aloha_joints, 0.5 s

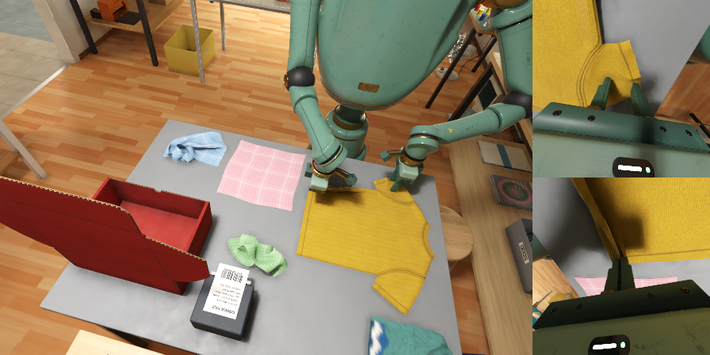R joints 20 -4 -26 74 143 130 70, 366 -85 38, -23 -1 -97, 97 0 -23, 2. L joints 22 40 -71 107 58 -91 2, 263 179 14, 1 0 -100, -100 1 -1, 36. Torso joints 447. Base. Camera 959 -156 784, -61 -9 -79, -23 97 6
[0.383, 0.695, -1.235, 1.868, 1.015, -1.594, 0.027, 0.33, 0.345, -0.068, -0.449, 1.294, 2.493, 2.263, 1.221, 0.02, 0.447, 0.000, 0.000, 0.000]

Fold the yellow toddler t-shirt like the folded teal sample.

[0.384, 0.694, -1.231, 1.855, 1.013, -1.575, 0.017, 0.21, 0.346, -0.068, -0.450, 1.293, 2.493, 2.265, 1.221, 0.01, 0.447, 0.000, 0.000, 0.000]
